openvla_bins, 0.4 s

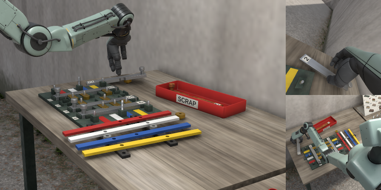R -102 -104 1841, 9 93 36, -23 -33 92, 36, tips 19 29 148, 31 83 150, 8 84 150, -13 48 80. Base. Camera 501, 1 -95 -30

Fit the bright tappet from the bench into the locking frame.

127 136 132 128 127 127 79 128 128 128 128 128 128 128 128 128 128 128 128 128 128 128
